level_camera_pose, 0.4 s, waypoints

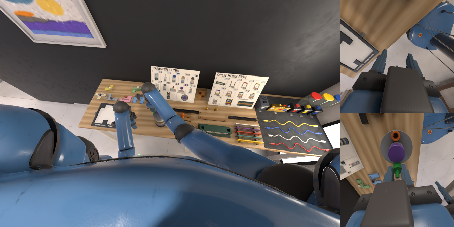R -123 721 412, -1 100 0, -5 0 -100, 24. L -261 746 305, 0 100 0, 52 0 -86, 56. Base. Camera 947, 0 89 46, 100 0 0
R469680353499600500495500400024 L435687326500600500552500414056 B500500500

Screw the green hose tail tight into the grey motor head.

R470682353500600500436500423019
